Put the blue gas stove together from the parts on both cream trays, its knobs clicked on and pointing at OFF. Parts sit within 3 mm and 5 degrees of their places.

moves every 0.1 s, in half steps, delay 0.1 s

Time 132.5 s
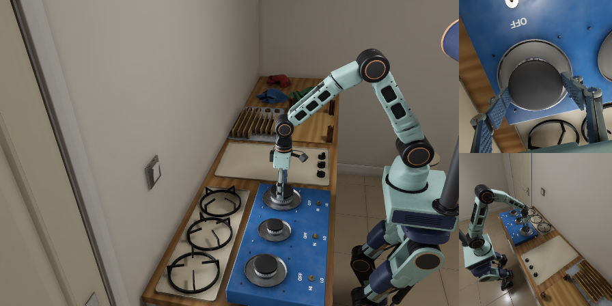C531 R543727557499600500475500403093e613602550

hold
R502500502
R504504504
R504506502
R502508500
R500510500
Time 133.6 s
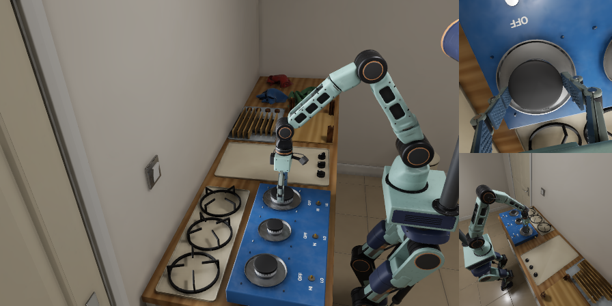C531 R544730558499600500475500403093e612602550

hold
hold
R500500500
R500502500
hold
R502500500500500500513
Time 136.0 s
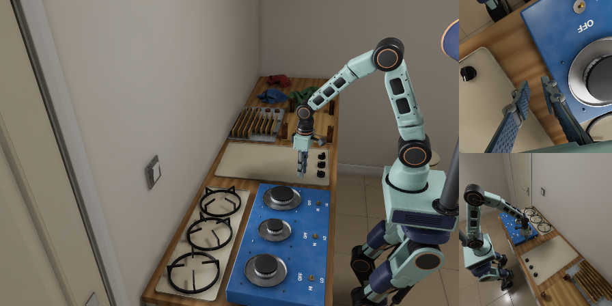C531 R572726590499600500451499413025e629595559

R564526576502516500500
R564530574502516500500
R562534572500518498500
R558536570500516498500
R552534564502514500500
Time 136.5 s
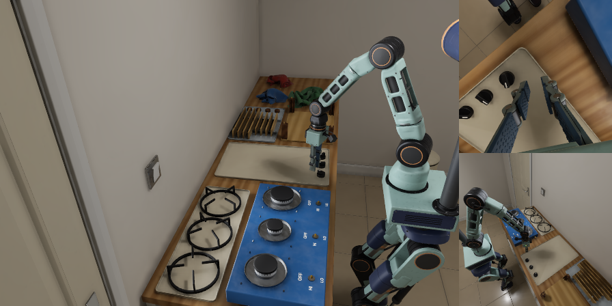C531 R590735610500600499438499422025e628598569

R542528548502512500500
R528522532502508498500
R514512518
R504502506500502500500
R502500500
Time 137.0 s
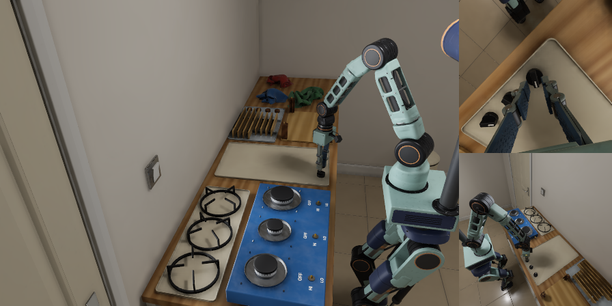C531 R598740620500600500432500427025e627600575

hold
R500502498
R500514498500498500500
R500528498500496500500
R500532500
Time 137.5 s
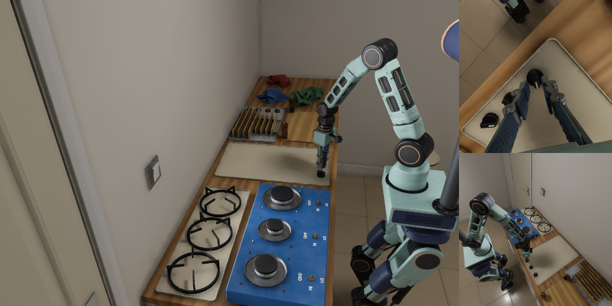C531 R598743620500600500432500426025e626602577

R500528500
R500522500
R500514500
R500508500
hold
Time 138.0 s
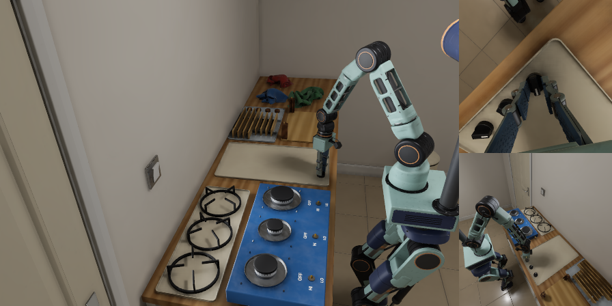C531 R598749620500600500433500426025e623604580

hold
R500500500500500500475
hold
hold
hold
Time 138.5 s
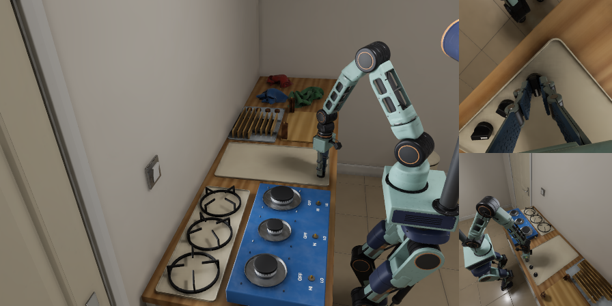C531 R598749620500600500433500426012e623604580

hold
hold
hold
hold
R500480498
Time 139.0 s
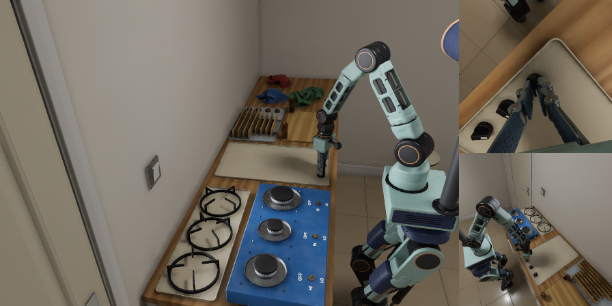C531 R598749620500600500433500426011e623604580

R498458492
R492444466500496500500
R482440436500492500500
R476450414500492498500
R472464404500492498500
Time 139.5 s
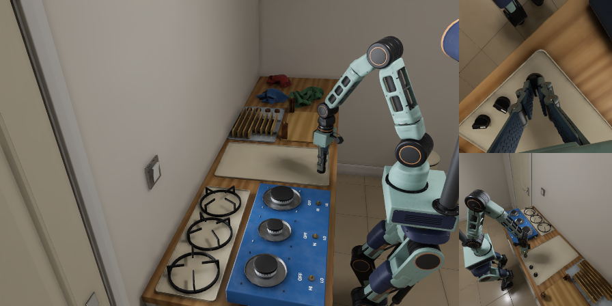C531 R595736610499600501436500423011e629598569

R470474398498490500500
R468480396498490500500
R470482396498492500500
R470482396498492500500
R470482396498490500500
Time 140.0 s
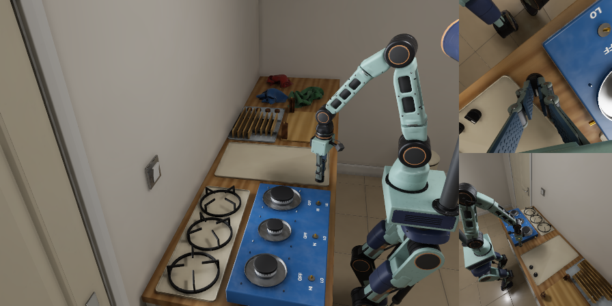C531 R587730582500600501442501418011e636592555

R470482394498490500500
R470482396498492500500
R470482396498492500500
R468482398498492500500
R468482396498492500500
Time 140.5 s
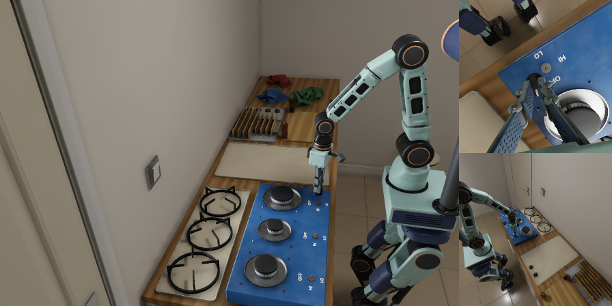C531 R577724550500600501450501413011e639591546

R468482396498490500500
R470482396498490500500
R470482396498492500500
R468482398498492500500
R468486396498492500500
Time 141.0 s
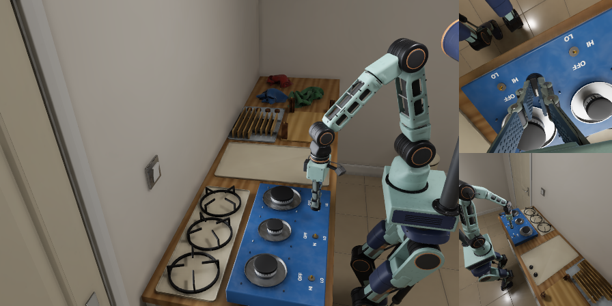C531 R569719521500600501457501410011e634592540

R468490394498492500500
R470496396498490500500
R470500398498490502500
R468506394498492502500
R468512396498492500500
